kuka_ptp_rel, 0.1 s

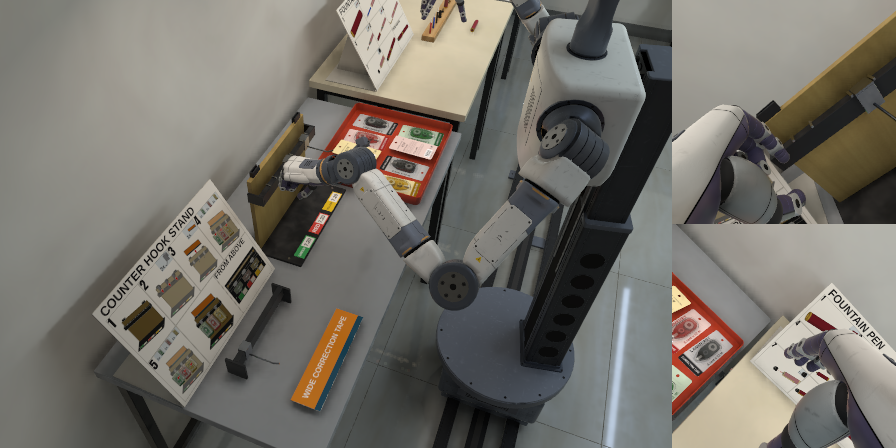R joints -17 57 62 121 75 -102 1, 348 -519 357, 0 0 -100, 100 0 0, 96, tips 15 -12 123, 21 106 124, 4 106 125, -13 107 122, -28 104 102. L joints 35 34 -31 106 27 -64 23, 645 178 237, 34 -8 -94, -90 25 -35, 17, tips 15 -25 124, 15 -70 125, 6 -43 73, -10 -41 63, -22 -39 57. Torso joints 737. Base. Camera 343 1162 1182, 14 -68 -72, -98 -19 0

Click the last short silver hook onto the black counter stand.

L: PTP_REL {A1 -1.95, A2 3.11, A3 1.58, A4 -1.15, A5 3.39, A6 3.33, A7 -2.37}
L: GRIP(16.8)
L: SET_middle({middle_x 0.2, middle_y -0.6, middle_z 1.1})
L: SET_ring({ring_x 0.0, ring_y 0.4, ring_z 1.0})
L: SET_little({little_x -0.5, little_y -0.5, little_z 1.1})
